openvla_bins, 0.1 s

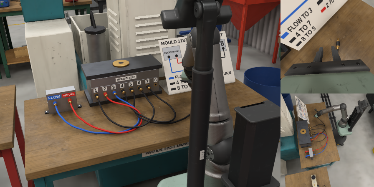R 281 -32 1556, 26 48 84, 91 16 -38, 29. Camera 774, -3 -89 -46

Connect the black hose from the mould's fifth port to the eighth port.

139 133 129 128 137 133 66
